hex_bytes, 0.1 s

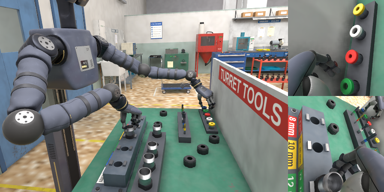R -76 387 783, 0 100 0, 68 0 74, 32, tips 15 19 125, 24 66 125, 6 65 126, -10 43 55, -22 42 50. L 380 424 1120, 22 97 14, -56 0 83, 51, tips 15 -14 124, 24 -79 125, 7 -80 125, -10 -40 66, -22 -39 60. Base. Camera 494, -1 29 96, 100 4 0

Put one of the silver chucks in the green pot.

80080080D800800800D3E800800800800800800800800800800800800800800800800800800800800800793800800800800800800800800800800800800800800800800800800
